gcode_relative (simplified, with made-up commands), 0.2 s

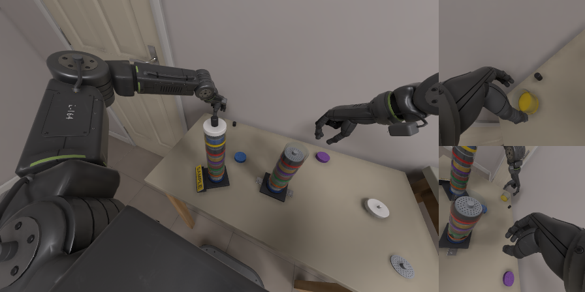R 503 -100 203, 0 0 -100, 49 87 0, 14, tips 13 26 105, 20 52 106, 5 53 105, -9 34 55, -18 33 50. L 616 280 83, -1 0 -100, -100 0 1, 68, tips 13 0 104, 20 -80 106, 5 -80 105, -8 -34 55, -18 -33 50. Base. Camera 124 35 488, 59 29 -75, 44 -90 0

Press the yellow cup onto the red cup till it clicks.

T1 G91 G1 X0.0 Y0.0 Z0.0 A0.1 B0.2 C-0.2 S14.3
T2 G91 G1 X1.2 Y1.6 Z-6.0 A0.0 B0.0 C0.0 S67.7
